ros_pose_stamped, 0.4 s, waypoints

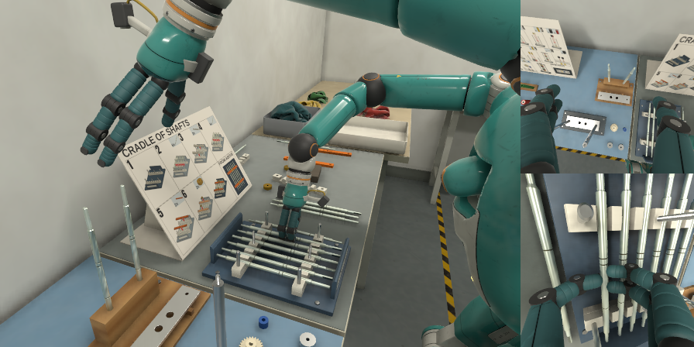R 506 51 25, 1 31 -95, -2 95 31, 4, tips 0 -14 129, 12 7 131, -12 6 131. L 613 406 410, 51 10 -86, 10 -99 -5, 126, tips 0 75 146, 12 -74 146, -12 -74 146. Base. Camera 314 739 554, 33 -84 -43, -93 -37 1
right_pose: {position: {x: 0.5059, y: 0.0505, z: 0.0254}, orientation: {x: -0.010, y: 0.988, z: 0.157, w: 0.006}}
right_gripper: {position: 0.0039}
right_thumb: {thumb_x: 0.0000, thumb_y: -0.0144, thumb_z: 0.1290}
right_index: {index_x: 0.0115, index_y: 0.0069, index_z: 0.1305}
right_middle: {middle_x: -0.0115, middle_y: 0.0063, middle_z: 0.1307}
left_pose: {position: {x: 0.6132, y: 0.4056, z: 0.4097}, orientation: {x: -0.963, y: -0.042, z: -0.264, w: 0.038}}
left_gripper: {position: 0.1261}
left_thumb: {thumb_x: 0.0000, thumb_y: 0.0753, thumb_z: 0.1455}
left_index: {index_x: 0.0115, index_y: -0.0739, index_z: 0.1462}
left_middle: {middle_x: -0.0115, middle_y: -0.0739, middle_z: 0.1464}
base: {forward: 0.0000, left: 0.0000, turn_left: 0.000}

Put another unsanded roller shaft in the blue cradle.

right_pose: {position: {x: 0.5059, y: 0.0505, z: 0.0234}, orientation: {x: -0.011, y: 0.988, z: 0.157, w: 0.006}}
right_gripper: {position: 0.0183}
right_thumb: {thumb_x: 0.0000, thumb_y: -0.0220, thumb_z: 0.1298}
right_index: {index_x: 0.0115, index_y: 0.0175, index_z: 0.1304}
right_middle: {middle_x: -0.0115, middle_y: 0.0178, middle_z: 0.1306}
left_pose: {position: {x: 0.6135, y: 0.4053, z: 0.4097}, orientation: {x: -0.965, y: -0.043, z: -0.257, w: 0.036}}
left_thumb: {thumb_x: 0.0000, thumb_y: 0.0747, thumb_z: 0.1455}
left_index: {index_x: 0.0115, index_y: -0.0738, index_z: 0.1463}
left_middle: {middle_x: -0.0115, middle_y: -0.0738, middle_z: 0.1465}
base: {forward: -0.0003, left: 0.0003, turn_left: 0.000}
